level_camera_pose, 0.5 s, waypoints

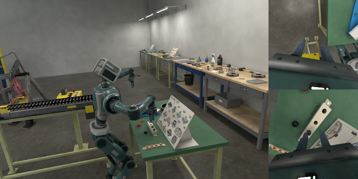R 100 726 1425, 0 100 1, 52 -1 86, 37. L -65 618 2155, 0 100 0, -19 0 -98, 50. Base. Camera 819, -2 29 96, 100 8 0
R525682606500600501552499586037 L484655789500600500481500402050 B500500500

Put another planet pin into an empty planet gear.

R525692600500600500552500585037
